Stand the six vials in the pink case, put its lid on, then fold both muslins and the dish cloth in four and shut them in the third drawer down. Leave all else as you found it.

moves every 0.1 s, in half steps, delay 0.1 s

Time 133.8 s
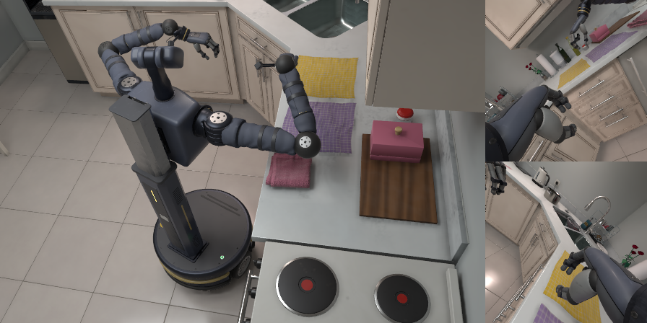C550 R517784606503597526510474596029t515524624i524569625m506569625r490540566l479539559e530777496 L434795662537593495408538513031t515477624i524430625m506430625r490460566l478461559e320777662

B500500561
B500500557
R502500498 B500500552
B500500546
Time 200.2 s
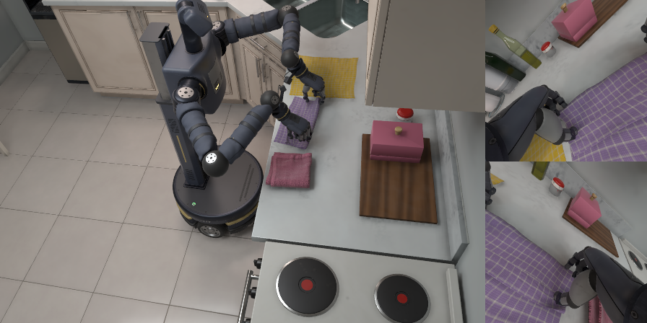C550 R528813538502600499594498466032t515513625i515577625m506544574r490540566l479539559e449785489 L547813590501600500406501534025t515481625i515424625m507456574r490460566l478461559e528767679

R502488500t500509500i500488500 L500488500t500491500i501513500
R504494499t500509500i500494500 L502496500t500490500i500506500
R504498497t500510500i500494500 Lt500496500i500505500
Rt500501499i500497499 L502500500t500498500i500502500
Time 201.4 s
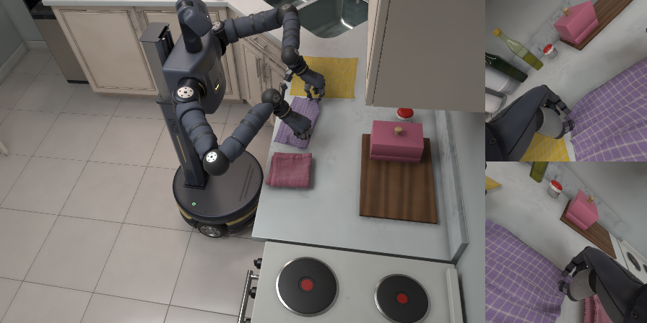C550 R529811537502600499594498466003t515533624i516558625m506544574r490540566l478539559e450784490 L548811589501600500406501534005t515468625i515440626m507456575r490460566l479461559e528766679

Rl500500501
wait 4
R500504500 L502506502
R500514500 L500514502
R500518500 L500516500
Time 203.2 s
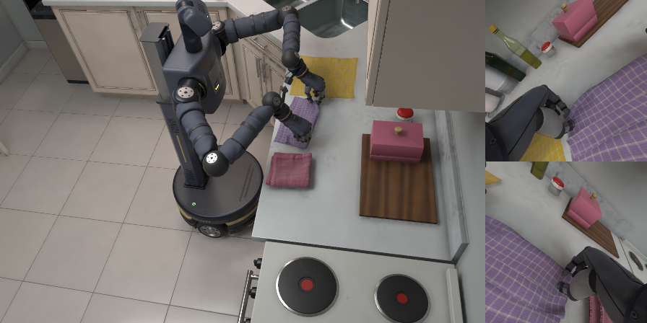C550 R529815537502600499594498466005t515532625i516560625m506544575r490540566l478539560e449786490 L548815589501600500406501534005t515468625i515440626m507456575r490460566l479461559e528768679

L500506500
R498504500 L500506500
R500506500 L500506500
R500506500
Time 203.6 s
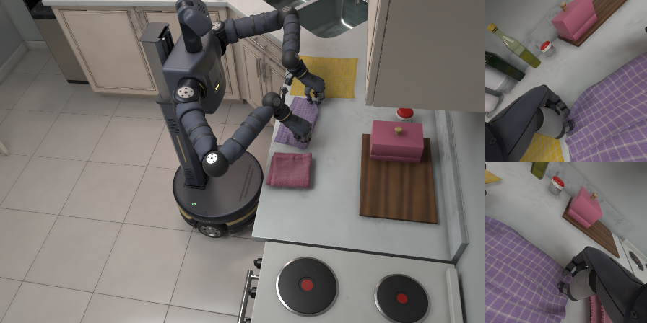C550 R529815537502600499594498466005t515532625i516560625m506544575r490540566l478539560e449786490 L548816589501600500406501534005t515468625i515440626m507456575r490460566l479461559e528768679

R500506500 L500508502
Lt501500500i500499500
hold
R502506500 L502508500
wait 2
R500506500 Lt501501500
R496506501 L496506503
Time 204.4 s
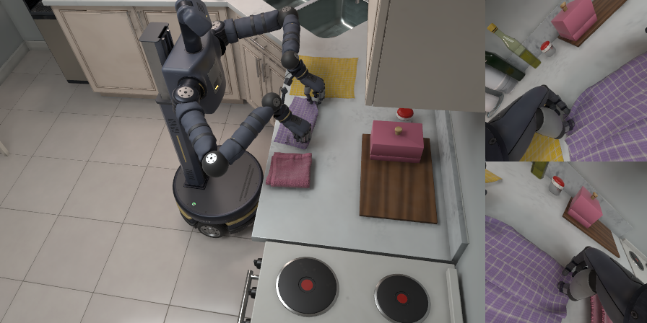C550 R529816537502600499594498466005t515533624i516560625m506544575r490540566l478539560e449786490 L548816589501600500406501534004t515467624i516439626m507456575r490460566l479461559e528769679

R492506501 L490506503500498500500
R486506504498498502500 L481506505i500499499
R481506507 L475506508500498500500t500502500
R479506507500496500500 L473506508500496502500
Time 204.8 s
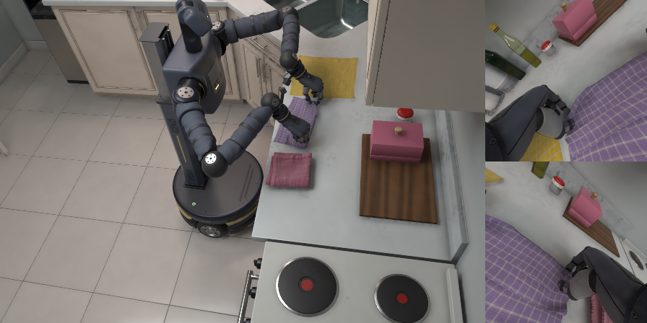C550 R528816538502600499594498467002t515535624i516561625m506544575r490540566l478539560e448786489 L546816590502600499406502533004t515466624i516439625m507456575r490460566l479461559e528768680

R479506507t500496501 L475506508t500504501i500500501
R479506505500496502500t500495501 L473506508502496500500
R479506505500496502500 L473506508t500504501
R479506505t500494501 L473508508500498502500i500501500
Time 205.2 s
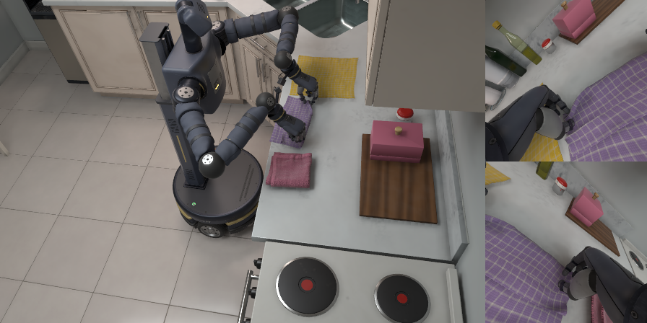C550 R523816539502600499595498469002t515535624i516561625m506544575r490540566l478539560e445786488 L540816592502600499405502530005t515467624i516438626m507456575r490460566l479461559e528768680

R479506507500496500500 L473508508500498502500i500501500
R479506507 L473508508502496502500t500503501i500501500
R479508507500496502500t500495501 L473508508502496502500
R479508505 L473508508
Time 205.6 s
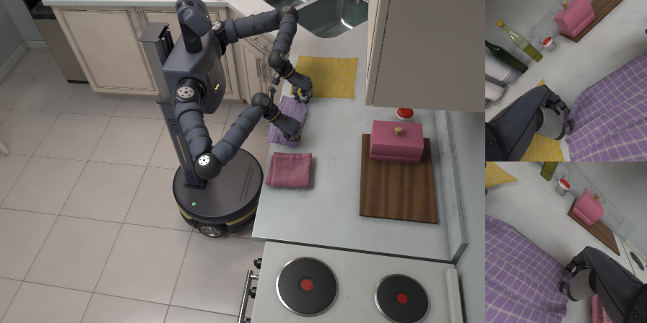C550 R519816540503600499596497471004t515533624i516561625m506544575r490540566l478539560e443786487 L535816593502600499404502528005t515468624i516438626m507456575r490460566l479461559e528768680

R479508505500496502500t500495502 L473508508500498502500i500501499
R479506507 L473506508500496502500
R479508507500496500500 L473506508
R479508505t500494501 L473506508502496500500i500499500
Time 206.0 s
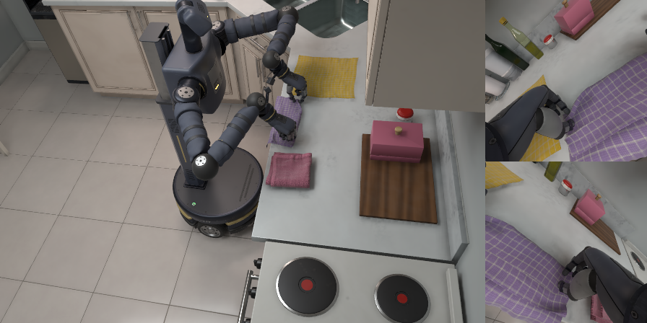C550 R515816542502600499596498473004t515533624i516561625m506544575r490540566l478539560e440785487 L529816595501600499403502526004t515467624i516440625m507456575r490460566l479461559e528768679

R479508505500496502500 L473506508
R479508507 L473506506500498500500i500499501
R479506507498496502500 L475506506500498500500
R481506505 L477506507500498500500t500505501
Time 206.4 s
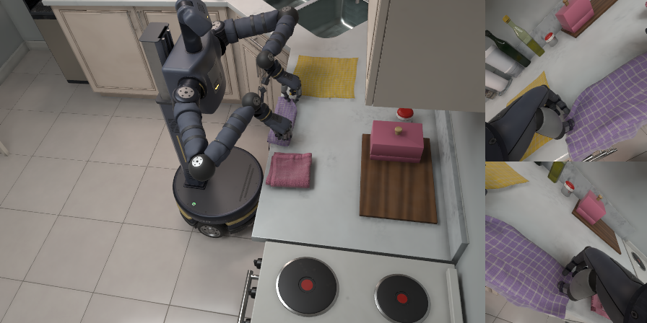C550 R510816543502600499597498475005t515533624i516561625m506544575r490540566l478539560e437785486 L524816596502600499403502524004t515466624i516439625m507456575r490460566l479461559e528768678

R484506504500498500500 L481508507t499505502
R488506504 L484508504502498502500
R492506503 L488506502502498502500
Lt500506501
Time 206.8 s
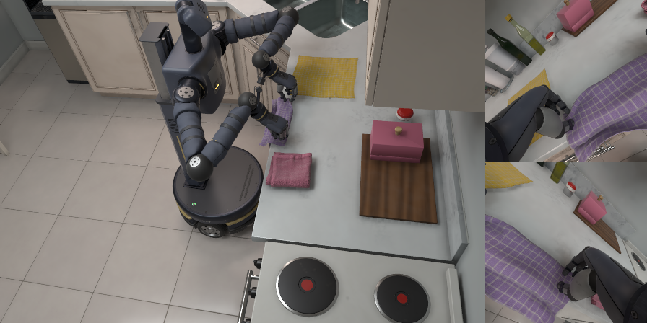C550 R507816544502600499597498477005t515532624i516561625m506544575r490540566l478539560e435785485 L520816597502600499403502523004t515466624i516439626m507456575r490460566l479461559e528768677

R498508500 L498508502
Lt501506501
hold
hold
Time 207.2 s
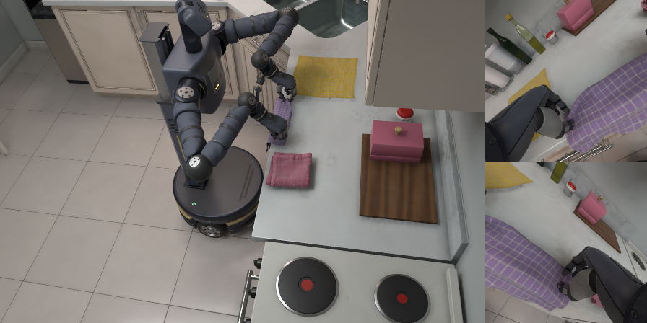C550 R507816544502600499597498477005t515532624i516561625m506544575r490540566l478539560e435785485 L519816598502600499402502522004t515467625i516439626m507456575r490460566l479461559e528768677

hold
hold
hold
Rt500496502 Lt501506501
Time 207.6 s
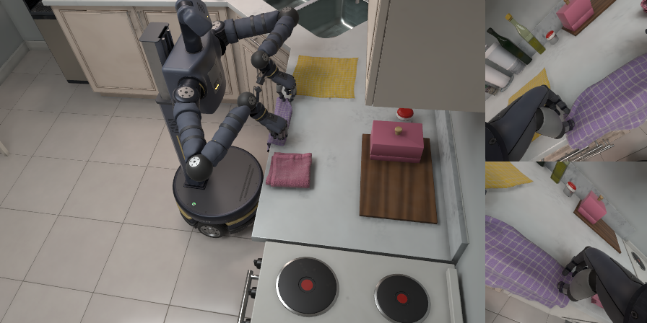C550 R507816544502600499597498477005t515532624i516561625m506544575r490540566l478539560e435785485 L519816598502600499402502522004t515467625i516439626m507456575r490460566l479461559e528768677

hold
R502506500 L502506500
R508508499t500496501 L508508499
R516508496 L516508496
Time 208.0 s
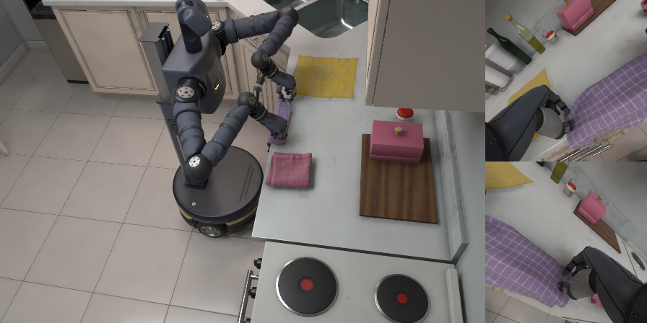C550 R507815544502600499597498477005t515532625i516561625m506544575r490540566l478539560e435785485 L519816598502600500403502522006t515468625i516439626m507456575r490460566l479461559e528768677

R519508495 L521508495
R525508494t501501499 L525508494
R527506494 L528508496t501498500
R527506494t501504499 L528508496t501496499
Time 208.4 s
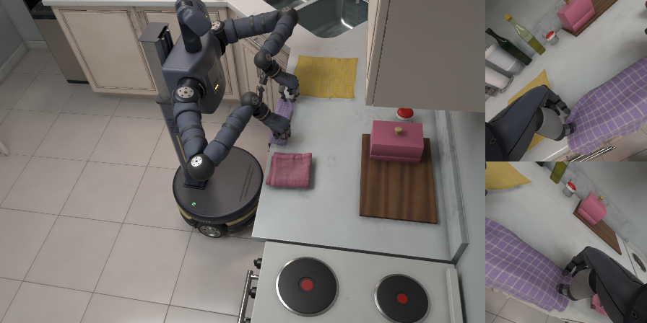C550 R510815543502600499597498477010t514527626i516561625m506544575r490540566l478539560e438785486 L523816597501600500403501522012t515474626i516439626m507456575r490460566l479461559e528768678

R525506494t501504499 L525506494t501495499
R525506492t501504499 L525506494t501494499
R525506494 L525506494t501495499
R525504494500498500500t500503499 L525506494t501496499
